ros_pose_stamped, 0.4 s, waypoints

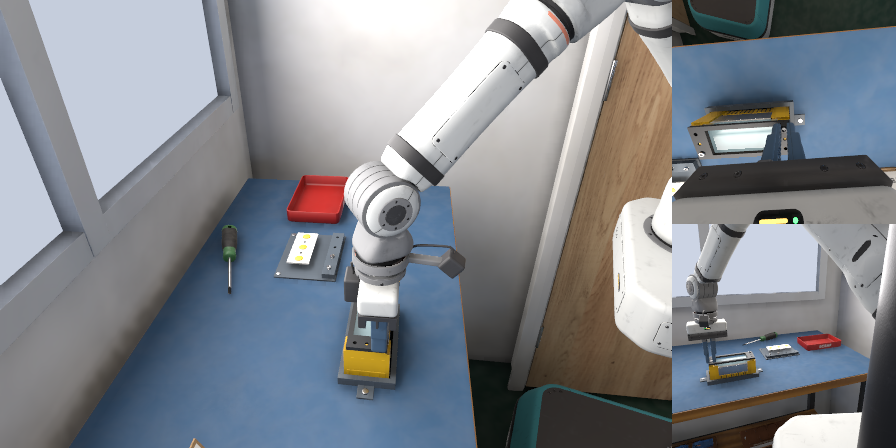R 478 407 881, 0 -1 -100, -29 96 -1, 8. Camera 318 852 1371, 38 -76 -54, -90 -43 -3
pose: {position: {x: 0.4785, y: 0.4073, z: 0.8811}, orientation: {x: 0.149, y: -0.989, z: 0.004, w: 0.001}}
gripper: {position: 0.0079}

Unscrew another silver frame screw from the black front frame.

pose: {position: {x: 0.4787, y: 0.4074, z: 0.8816}, orientation: {x: -0.111, y: -0.994, z: 0.003, w: 0.003}}
gripper: {position: 0.0229}
